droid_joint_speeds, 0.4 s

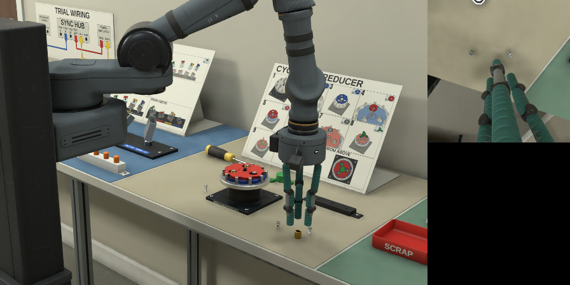R joints 43 1 52 118 -3 12 -117, 408 -334 51, 0 -1 -100, 94 -33 1, 29. Torso joints 891. Base. Camera -650 -1079 655, 69 65 -32, 69 -72 1

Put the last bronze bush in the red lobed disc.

[-0.01, 0.00, 0.05, -0.02, 0.00, -0.03, 0.02, 0.78, 0.000, 0.000, 0.000, 0.000]
